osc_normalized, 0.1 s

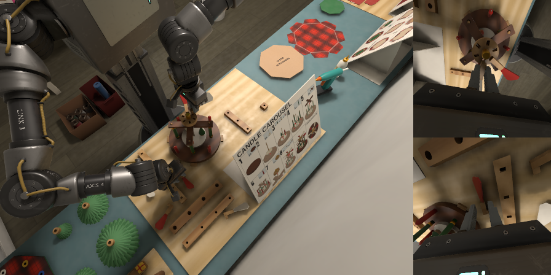R 453 -250 56, 4 25 -97, -17 -95 -25, 26. L 382 -43 241, 0 0 -100, -99 14 0, 11. Base. Camera 712 -303 877, -31 28 -91, 77 63 -7

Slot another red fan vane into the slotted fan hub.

[0.001, 0.015, -0.041, 0.000, 0.000, 0.000, 0.53, -0.001, 0.000, -0.017, 0.000, 0.000, 0.000, 1.00, 0.000, 0.000, 0.000]
